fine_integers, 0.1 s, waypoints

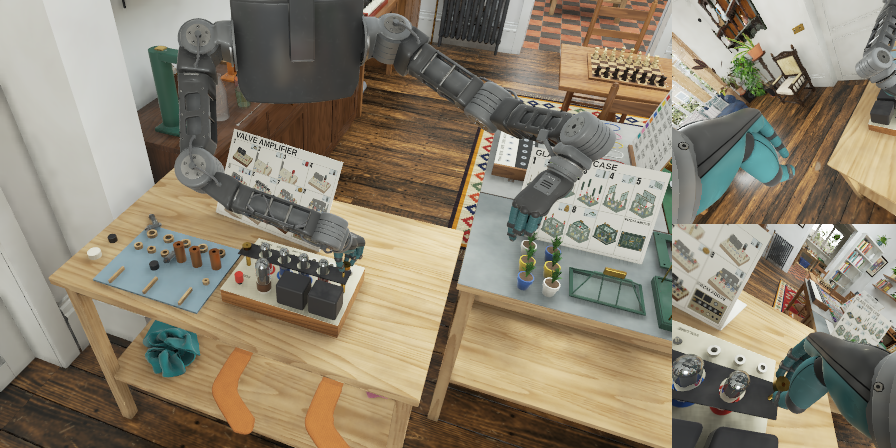R 375 82 977, 0 0 -100, -71 70 -1, 19, tips 15 29 124, 24 62 125, 6 63 125, -10 43 56. L 652 371 1289, 2 -5 -100, -49 87 -5, 4, tips 15 -33 124, 16 -61 125, 7 -43 74, -10 -40 66. Base. Camera 1348 -143 1936, -76 15 -63, 17 98 3
37513,8173,97706,-12111,28961,-72,1901,1484,2888,12385,2355,6240,12496,618,6337,12504,-999,4305,5603,65199,37095,128933,-8033,30315,-836,439,1501,-3268,12403,1576,-6084,12533,661,-4330,7397,-997,-4014,6584,0,0,0

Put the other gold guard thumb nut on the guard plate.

37533,8134,97744,-12099,28960,-84,357,1595,3960,12081,2266,5752,12323,607,5760,12243,-996,4216,5596,65206,37068,128918,-8033,30349,-824,564,1512,-3314,12407,1518,-6004,12540,655,-4395,7301,-996,-4021,6581,-7,1,-3
